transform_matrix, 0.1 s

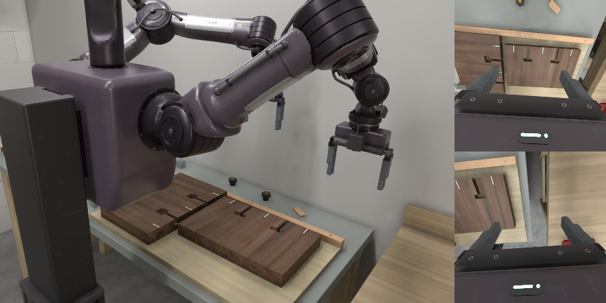R 407 -433 284, 0 0 -100, 0 -100 0, 110. L 503 -100 330, 0 0 -100, 0 -100 0, 110. Base. Camera -385 -675 630, 73 58 -35, 63 -78 3
right matrix: 1.000 0.001 -0.001 0.407 0.001 -1.000 0.001 -0.433 -0.001 -0.001 -1.000 0.284; gripper: 0.110
left matrix: 1.000 -0.001 0.000 0.503 -0.001 -1.000 0.001 -0.100 0.000 -0.001 -1.000 0.330; gripper: 0.110
base: 0.000 0.000 0.000

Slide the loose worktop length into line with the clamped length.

right matrix: 1.000 0.001 -0.001 0.407 0.001 -1.000 0.001 -0.434 -0.001 -0.001 -1.000 0.284
left matrix: 0.981 -0.192 -0.001 0.502 -0.192 -0.981 0.002 -0.101 -0.001 -0.002 -1.000 0.321; gripper: 0.070
